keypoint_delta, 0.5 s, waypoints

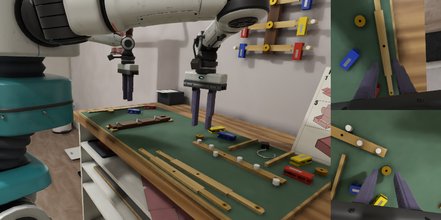R 127 213 720, 0 100 0, -78 0 62, 38. L -178 213 1116, 0 100 0, -60 0 80, 34. Base. Camera 279, 1 23 97, 100 -4 0

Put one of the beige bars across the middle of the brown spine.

R500500500499500500500500500 L501541501499501500500501501 B499500500
